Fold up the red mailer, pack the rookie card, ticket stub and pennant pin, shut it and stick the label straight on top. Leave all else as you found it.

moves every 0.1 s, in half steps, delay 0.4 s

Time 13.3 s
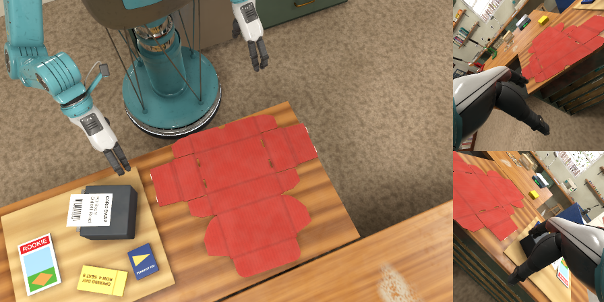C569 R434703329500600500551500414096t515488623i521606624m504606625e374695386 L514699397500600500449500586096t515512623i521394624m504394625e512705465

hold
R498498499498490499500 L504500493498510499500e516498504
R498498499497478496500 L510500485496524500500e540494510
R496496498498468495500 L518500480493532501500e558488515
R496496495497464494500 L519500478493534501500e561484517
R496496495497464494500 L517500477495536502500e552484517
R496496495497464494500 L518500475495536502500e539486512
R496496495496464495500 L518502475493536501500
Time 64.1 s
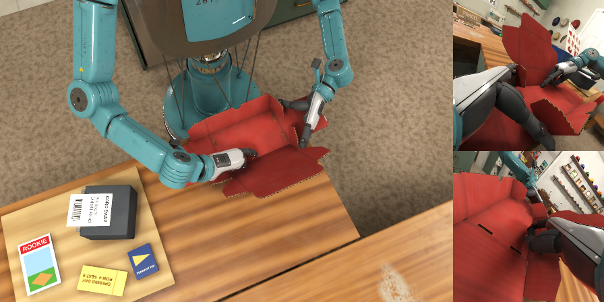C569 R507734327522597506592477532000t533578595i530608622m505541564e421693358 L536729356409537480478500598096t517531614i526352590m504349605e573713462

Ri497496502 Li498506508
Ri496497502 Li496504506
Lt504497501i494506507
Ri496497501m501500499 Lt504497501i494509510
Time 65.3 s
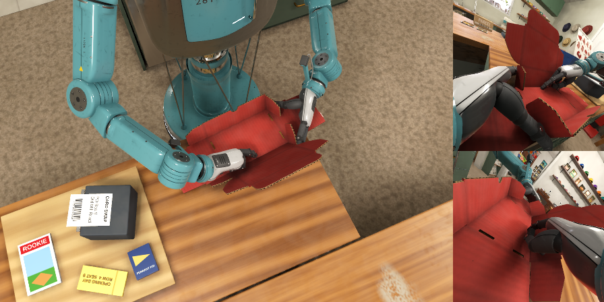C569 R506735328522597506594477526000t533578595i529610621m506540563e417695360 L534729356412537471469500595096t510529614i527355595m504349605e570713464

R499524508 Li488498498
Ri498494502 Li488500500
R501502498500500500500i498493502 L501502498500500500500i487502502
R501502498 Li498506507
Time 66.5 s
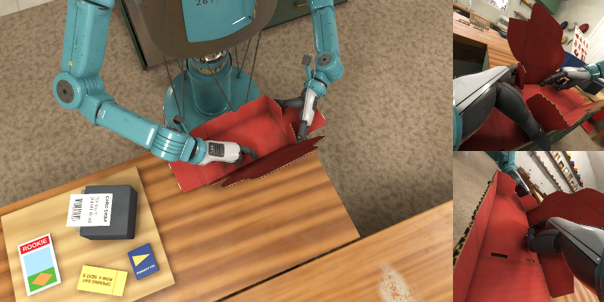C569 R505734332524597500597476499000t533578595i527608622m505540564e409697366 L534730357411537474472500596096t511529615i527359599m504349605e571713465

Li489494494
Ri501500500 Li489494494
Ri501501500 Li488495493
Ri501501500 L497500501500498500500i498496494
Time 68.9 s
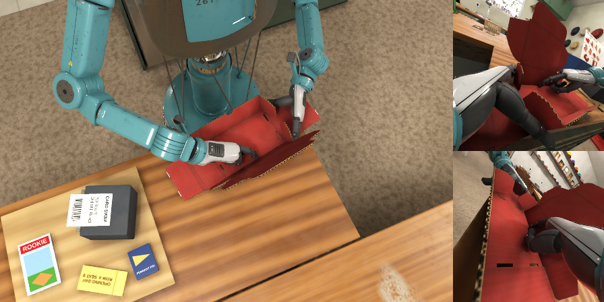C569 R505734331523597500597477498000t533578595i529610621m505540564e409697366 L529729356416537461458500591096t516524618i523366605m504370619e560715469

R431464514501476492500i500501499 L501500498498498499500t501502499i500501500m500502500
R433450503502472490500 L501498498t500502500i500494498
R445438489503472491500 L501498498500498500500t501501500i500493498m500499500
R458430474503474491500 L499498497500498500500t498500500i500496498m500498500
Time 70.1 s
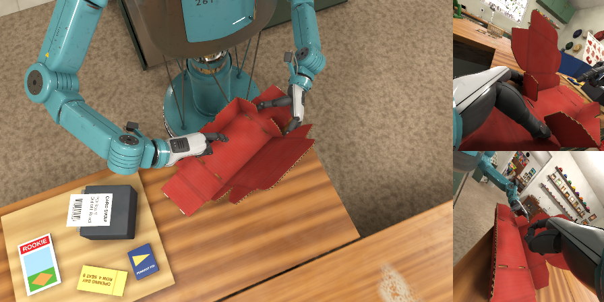C569 R487715330532594509591467525000t533578595i529610621m505540564e398687363 L529728355418538457455502589096t515517620i521390621m504389623e557716470

hold
hold
hold
hold
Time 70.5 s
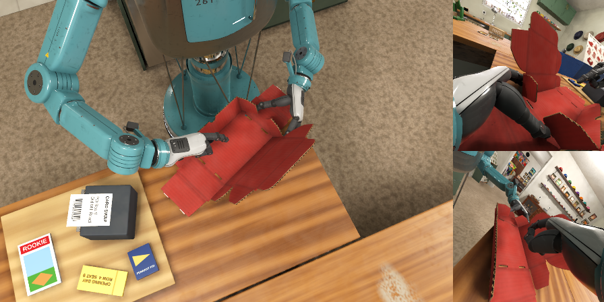C569 R487715330532594509591467525000t533578595i529610621m505540564e398687363 L529728355419538456453503588096t515517620i521390621m504389623e556716470

hold
hold
L500498500
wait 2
R502504501499498502500
R516522510497486508500
R531540520496476511500
R538552524495470515500
R538556524495468515500
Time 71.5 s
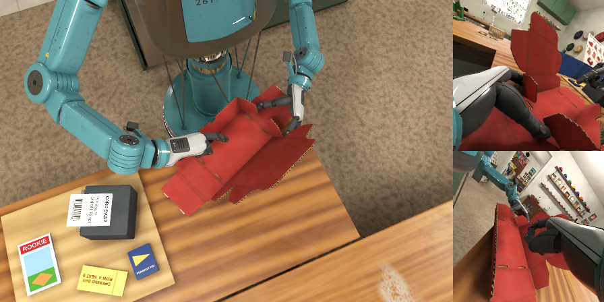C569 R487715330532594509591467525000t533578595i529610621m505540564e398687363 L529728355419538456453503588096t515517620i521390621m504389623e556716470

R536554519495468515500
R529548513493472512500
R517536506495482509500
R506526502
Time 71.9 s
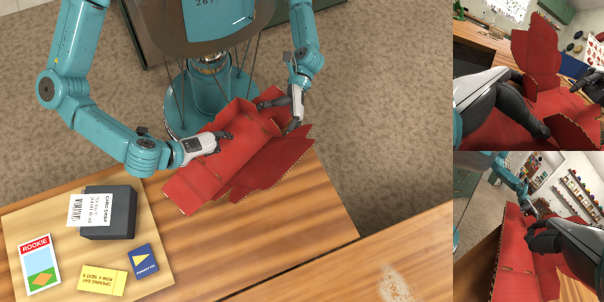C569 R492724335522597511587476542000t533578595i529610621m505540564e409690359 L529728355419538456453503588096t515517620i521390621m504389623e556716470

R500520500
R497522501
R497528501 L500502500
R499532502i499498501
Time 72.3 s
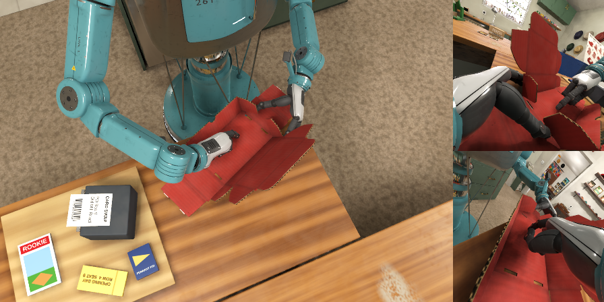C569 R497733337513599510581484557000t533578595i529610621m505540564e417691357 L529728355419538456453503588096t515517620i521390621m504389623e556716470

R501530504i499498502
hold
Ri499493504
Ri499491504
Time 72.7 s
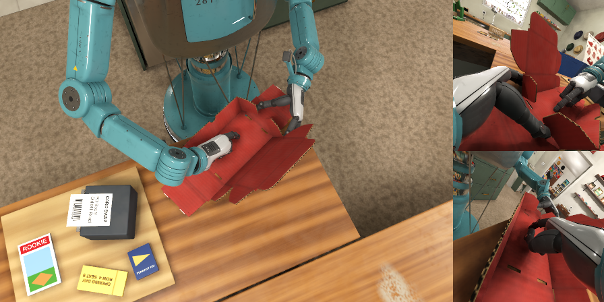C569 R497735336515598512580481557000t533578595i530615619m505540564e417692358 L529728355419538456453503588096t515517620i521389621m504389623e556716470

Ri498490505
Ri498489505 Li501500500
Ri498486506
Ri498485506 Lt502508497i501494496m500491497
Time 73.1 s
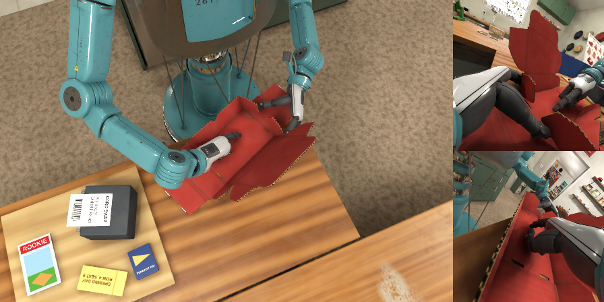C569 R497736337516598513580479557000t533578595i530619617m505540564e417692358 L529728355419538456453503588096t515517620i521389621m504389623e556716470

Ri498484507 Lt503510496i502495497m500487496
Ri498484507 Li503495497m500487495
Ri498483507 Lt501506497i503489494m500487494
Ri497482507 Li502488493m500489495
Ri497480507 Lt500503499i501488493
Ri497479507 Lt500503499i501489492m500494498
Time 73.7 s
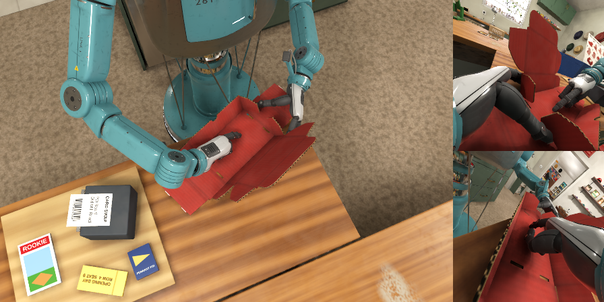C569 R497736337517598513580479557000t533578595i530617618m505540564e417692358 L529728355419538456453503588096t517526617i523384618m504377619e556716470

Ri497478507 Lt500503498i501489491m500495498
Ri497477507 Li501491492m500495498
Ri497476507 Li501493493m500495498
Ri496475507 Lm500496498
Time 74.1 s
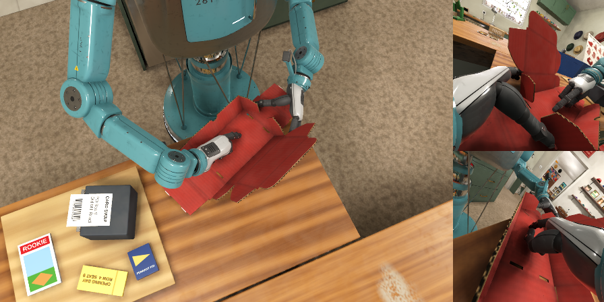C569 R498735337517598513580479557000t533578595i530615619m505540564e417692358 L529728355419538456453503588096t518524618i525368608m504364614e556716470

Ri496474507 Lm500496497
Ri496474507 Li500499499m500496497
Ri496473506
Lm500497499
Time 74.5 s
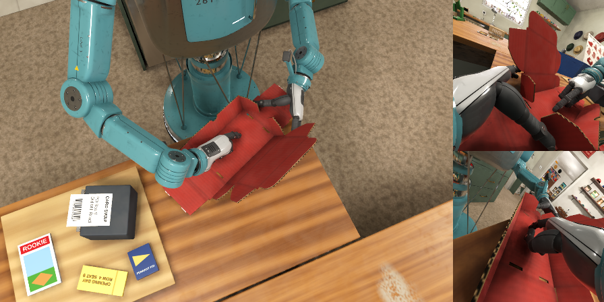C569 R498735337517598513580478557000t533578595i529614620m505540564e417692358 L529728355419538456453503588096t518531614i526360600m504359611e556716470

Ri496472506 Lm500498499
Lm500497498
Ri497472506 L499502496m500496497
hold
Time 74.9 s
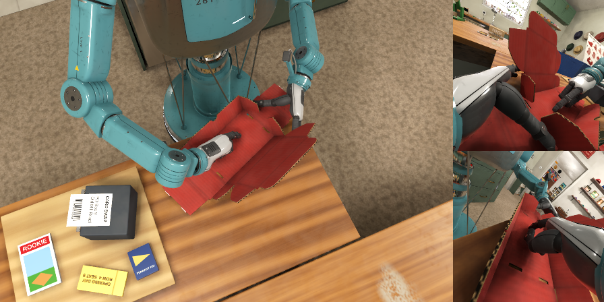C569 R498735338517598513579478557000t533578595i529612620m505540564e418692358 L529728355419538456453503588096t517531614i526359599m504355608e556716470

Ri496471506
Ri496471506 L501500498
L497502501500498500500
Ri496470506 L479508512504492501500e475498521
L461512524508486503500e456496535
L462506522505486504500e458496534
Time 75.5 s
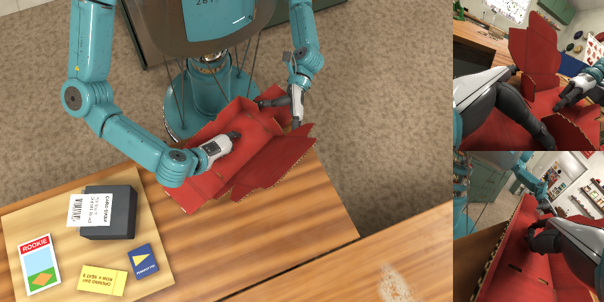C569 R498735338517598514579478557000t533578595i529612620m505540564e418692358 L529728355419537456453503588096t518531614i526359599m504350605e556716469

Ri496469506 L474502514502492501500e470496523
L480502510500496500500e479496516
Ri496469506 L482502508500494500500e479496516
Ri496469506 L482502502500490500500i500502503e464496512
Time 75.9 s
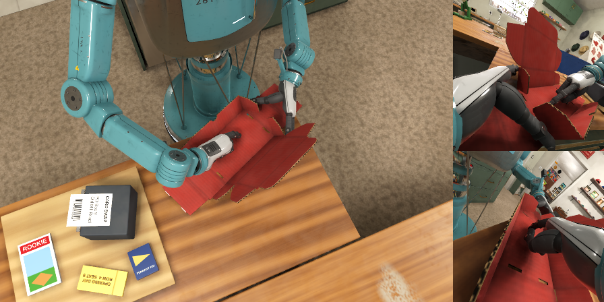C569 R498735338517598514579478557000t533578595i529612621m505540564e418692358 L523729358422538451447500585096t518531614i526358599m504350605e549715475

L483502494500486500500i500503504e447496506
Ri496468506 L485502488500484500500i500505505e437494503
L485502488502484501500i501502503e441492500
L488502491502490501500i502499499
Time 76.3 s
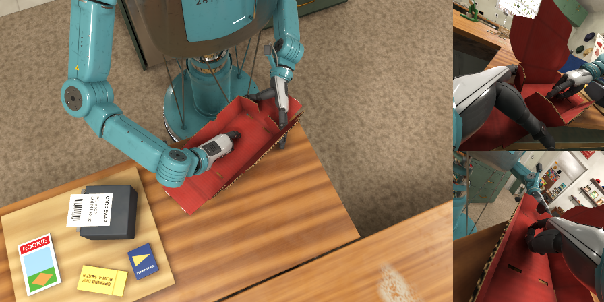C569 R498735338518598514579478557000t533578595i529611621m505540564e418692358 L519729360425537445441500581096t518531614i526357597m504350605e543714478

L492502493t503500500i501499498
Lt503500501i501497496
Ri495471505 Li500497495
Ri495472505 Lt503500500i499499498
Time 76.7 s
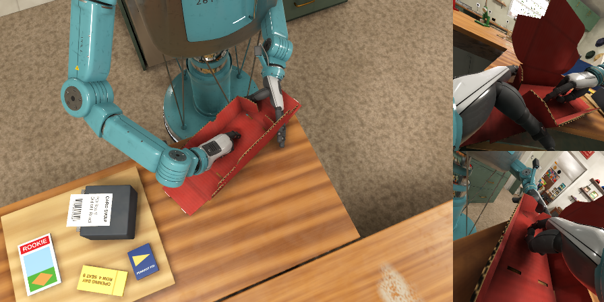C569 R498734338518597514579478556000t533578595i529608622m505540564e418692358 L518729359430537439434500575096t516531614i527358599m504350605e533713479

Lt503501499i498503503
Ri496473505 Lt503502499i497506508
Lt502496502m500503503
L496502492t499485507i495527521m500535517
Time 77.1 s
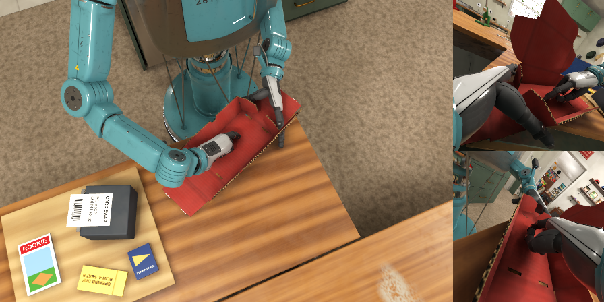C569 R498734338518597514579477556000t533578595i529608622m505540564e418692358 L517729359430537439434500575096t517528616i527355594m504350605e533713479

Ri496474505 L495500490501498498500t498484506i496541527m500535517
Ri496474504 L495502490t499483506i497543525m500528511e500502494
L493504489i499534515m500512502e507504492
L488506491t499495503i500519508m500508501e504502495
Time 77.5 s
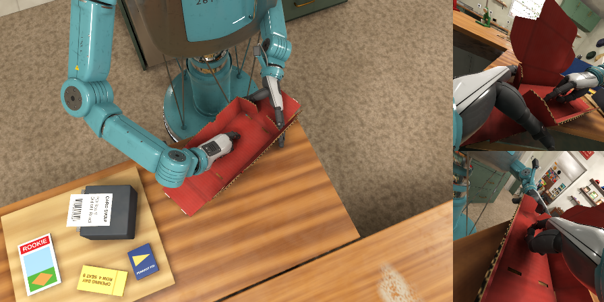C569 R498734338518597514579477557000t533578595i528608622m505540564e418692358 L518729359431537438434500575096t517529615i524361602m504358612e533713478

Ri496477504 L486506493501502498500t501501499i500510504m500506501e498502495
Ri496478504 L486504493i500506502
Ri496479504 L488504493i501504502
Ri496479504 L490502492500502500500i501505502
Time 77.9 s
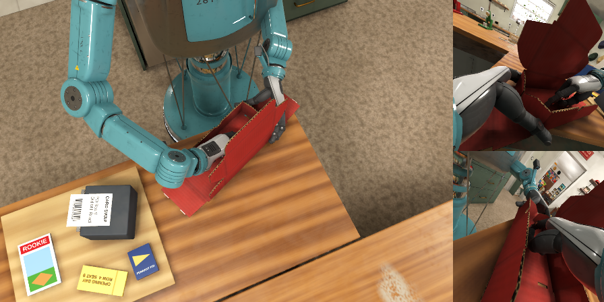C569 R498734338518597514579477557000t533578595i529606623m505540564e418692358 L520728357432537437432501573096t515524616i520382618m504387622e534713478

Ri496480504 Lt500497501
L493500491t500496502
Ri496481504 L495500490501504498500t500495502i502506503m501505501
Lt500496502
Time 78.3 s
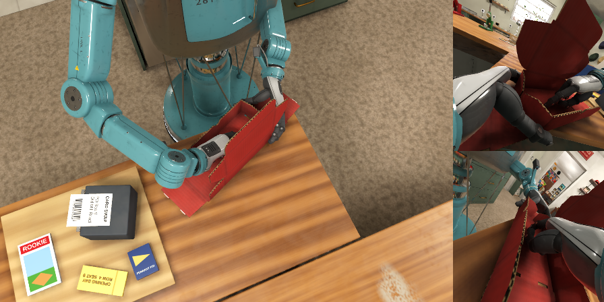C569 R498734337518597514579477557000t533578595i529607622m505540564e417692358 L519728357433537436431502573096t516525615i520382617m503387622e533713478

Ri496482504 L495500492t500494503i502509505m501508503
Lt500492504i501510505m500508503
Ri496482504 Lt500491504m500509503
Ri496483504 L492500493t501489504i501510505m500508502
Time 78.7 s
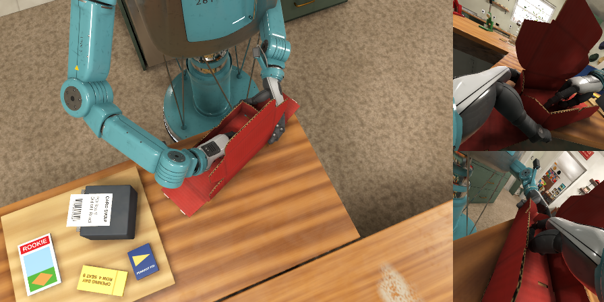C569 R498734337518597514579477557000t533578595i529608622m505540564e417692358 L519728357433538436432503573096t516521617i520383617m504388623e533713477

L492500493500502500500t502487505i502510505
Ri496483504 Lt502486505i502511505
Li502513505
Ri496484504
Lt502488504i501510504
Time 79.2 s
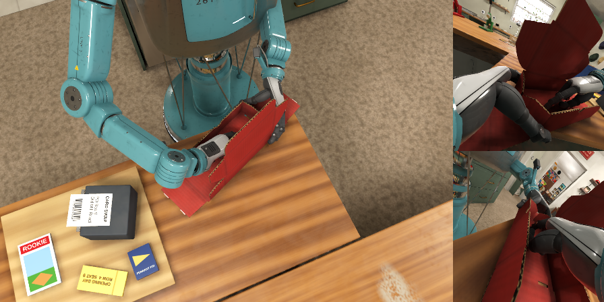C569 R498734337518597514579477557000t533578595i529608622m505540564e417692358 L519728357433538436431503573096t514521618i520383618m503390624e533713477

R496528499
R496524499i496484504 Lt502487504
R496520499i496485504
R496518499
R496514499
R494504498i497487504
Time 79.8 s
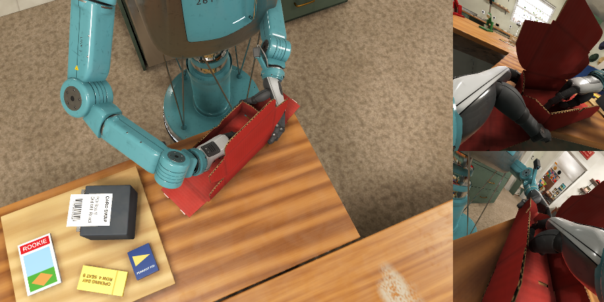C569 R498734337517598514579478557000t533578595i528608622m505540564e417692358 L519728357433537436431503573096t515521618i520384618m503389624e533713477

R489470490
R481440482495504507500
R476436483498510499500i500498500
R472454488501516492500i503511497 L503502499500502500500t499488504e518502498
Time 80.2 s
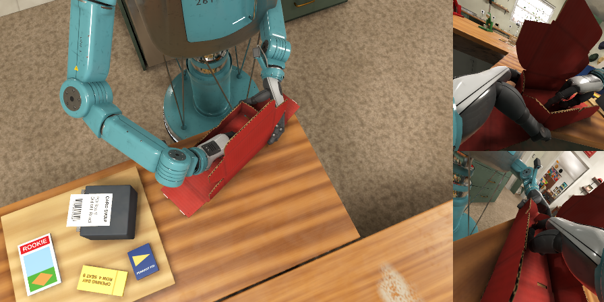C569 R497734337516598513580480557000t533578595i527606623m505540564e417692357 L519728356433537436432503573096t515520618i520384618m504389624e533714477

R470468489504518489500i503514496 L513502498500508500500
R470470489505518487500i503510497 L525502496500512500500
R469472487505518487500i501505498 L532502494500516500500t498489504i500509504
R465474485505518487500 L532502494500516500500t498490503i500508504
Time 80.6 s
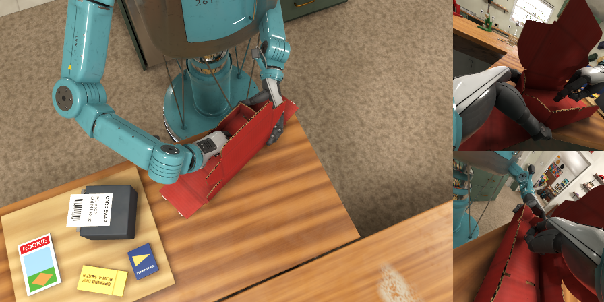C569 R493723334516598511582481553000t533578595i525597625m505540564e411688356 L518727356433537436432503573096t517519619i521384618m504389624e534714476

R461480484505518487500 L532502494500516500500t498491503
R459484483505520487500 L532502494500514500500t498492502m500507501
R458490481505520487500 L529502496500516500500t498494502i500508504m500506501
R458496481505518485500 L529502496500516500500t498495501
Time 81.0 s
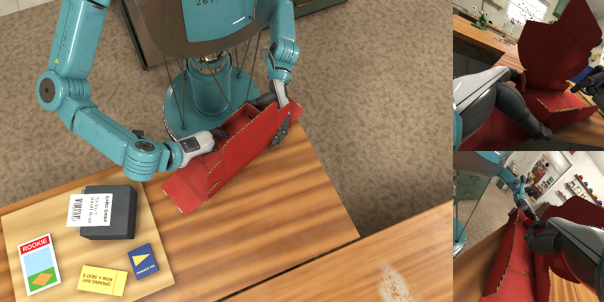C569 R487717332526596511587472541000t533578595i529609622m505540564e402687360 L523727355427537442439504579096t517521618i521384619m504390624e551715474

R458502481505518485500e465494528 L530500494500516500500t498496501
R461504484505518487500 L530500494500516500500t498497501m500505501
R466504488504518489500 L529500496500516500500t498496501
R474504491503514491500 L529500496500516500500
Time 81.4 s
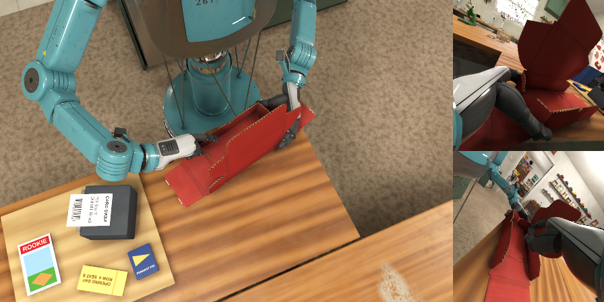C569 R479713328537593510588462528000t533578595i528610621m505540564e394686366 L529728355421537451448504585096t517521618i521383618m504390624e569713470

R486502493502508494500 L523498495500518500500
L524500492500516500500
R500502500 L517500489500512500500e588416427
L522502493500510500500e577404422
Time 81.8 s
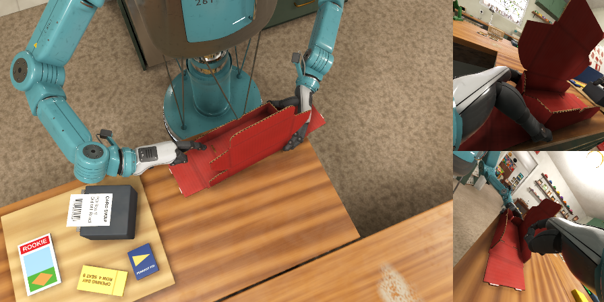C569 R472713324546588508587453515000t533578595i528610621m505540564e388685371 L535727354416537460458503591096t517522618i521383619m504390624e588705463

L529504502503508499500e560410439
L526504505503504499500t498497501e532444469
Li499508503
hold
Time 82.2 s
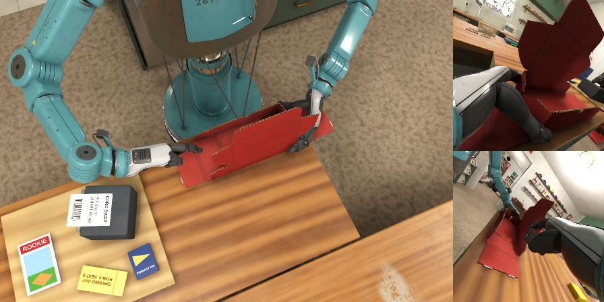C569 R471714324548587507587452513000t533578595i528610621m505540564e387685372 L539727352413537469468504595096t516521618i521383619m504390625e606688450

L497502501t499497501
Lt499495502m500505501
Lt499492503m500506501
Li499507503
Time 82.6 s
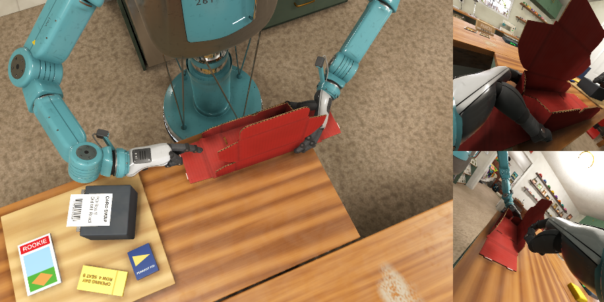C569 R471714324548588507587452513000t533578595i528610621m505540564e387685372 L544728353412537471470503595096t516521618i521384619m505390624e611681446

Rt503502500i500504498m500499503
Rt513507498i500513494m500500526 Lt499492503
Rt520515492i499525484m500535558
Rt519520484i498526480m499594548
Rt512520480i498518485m499608514
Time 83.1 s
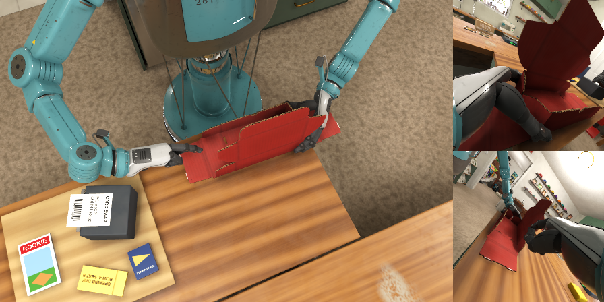C569 R471714324548588507587452513000t533578595i529611621m505540565e387685372 L543728353412538471470503595096t516521618i521384619m505390624e611681446

Rt504514483m499576485
Rt499507492i500505495m500528483
Rt500499502i497495505
Rt500487510i492469523m499474513
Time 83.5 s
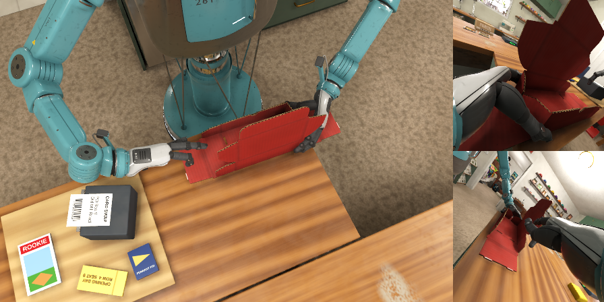C569 R471714324548588507587452513017t557597582i527639602m504619625e387685372 L543728353412538471470503595096t516521618i521384619m505390624e611681446

Rt493473514i490436530m500422510
Rt481460509i494423520m502402473
Rt469454497i498440505m503429452
Rt476465494m502472457
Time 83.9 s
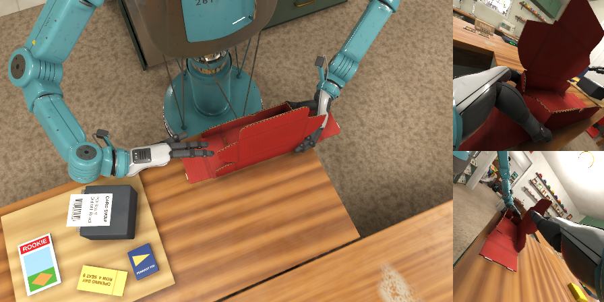C569 R471714324548588507587452513022t556601579i523634607m504642612e387685372 L543728353412538471470503595096t516521618i521384619m505390624e611681446

Rt485480495i500489498
Ri500496499m500499495
R503500499t496496498i500495499
R525506490i500494498 Lt500493502m499506501
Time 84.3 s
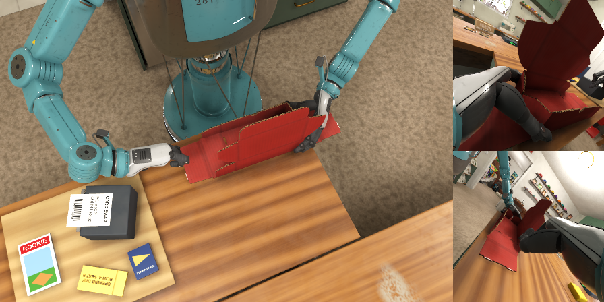C569 R471714324548588507587452513000t529553584i517556627m506545579e387685372 L543728353412538471470503595096t516521618i521384619m505390624e611681446

R553514477500498500500 Lt500494502
R569522468500496500500 Lt500495501i500507503m499505501
R572530464500494500500 Lt499492503i500508504m500506501
R562536465500494500500 Lt499491503
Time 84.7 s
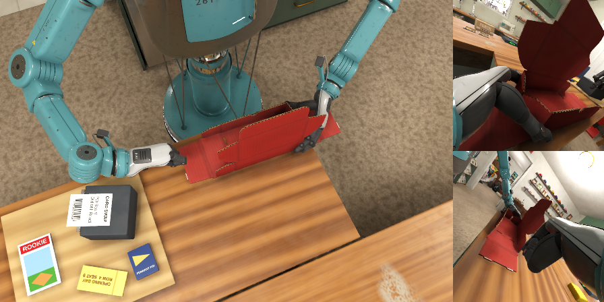C569 R473714323548588507587452513000t522545581i517550625m506544574e389686371 L543728353412538471470503595096t516521618i521384619m505390624e611681446

R548540466500496500500i500502501
R548534490499494497500 Lt499492503
R555522518500490494500 Lt498493502
R537512539500496494500 Lt498494502m499505501
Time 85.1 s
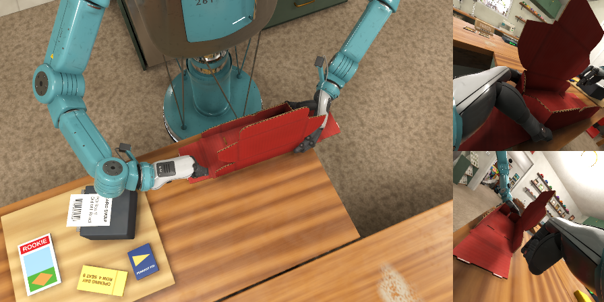C569 R488721316548587510586451516000t521544580i518546624m506544574e404691363 L543728353412537471470503595096t517521618i522383619m505390624e611681446

R504504548500508494500
R491502554500520494500 Lt498495501i499509503
R499500555501528492500e439516563 Li499508503
R511498546501528492500
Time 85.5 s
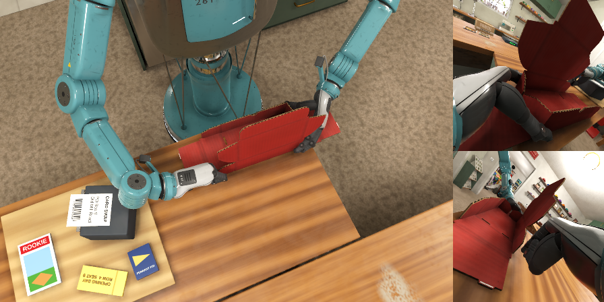C569 R497725319550586512583449520000t521544580i518548624m506544574e413694362 L543728353412537471470503595096t517521618i522383619m505390624e611681446

R516496533499524496500i499500500 Lt500493503i499507503m500506501
R519498524500522500500i499501500 Lt500491504
R520498522500522500500
R521498518500520500500
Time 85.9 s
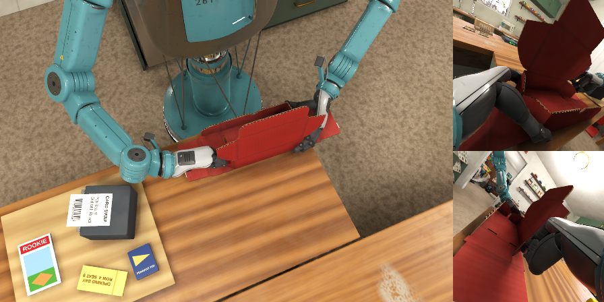C569 R496725329555583503583445505000t521544580i518547624m506543574e401698374 L543728354412538472471503596096t516521618i521385619m505390624e611680446

R521498512500520500500 Lt500490503
R525500513502520501500i499506502 Lt501492503
R528500512501522503500 Lt501493502m499505501
R536500511501526504500i498508503 Lt501492503
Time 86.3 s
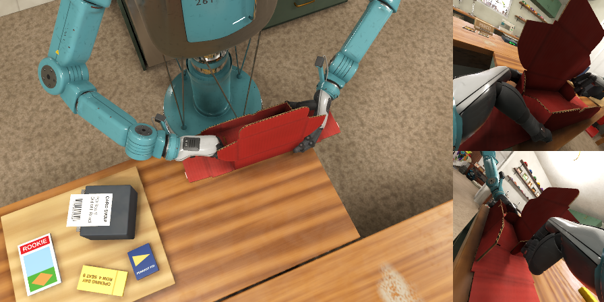C569 R500725333555583494583445492000t521543580i518544623m506543574e397698378 L543728354412538472471503596096t516522618i521385619m505390624e611680446

R545500506502532507500i498509503 Lt501490504i500509504m500506501
R541498492502534507500 Lt500490504
R531498486502528505500i498506502 Lt499489504
R501500498501506503500i499504501 Lt499491503i500508503
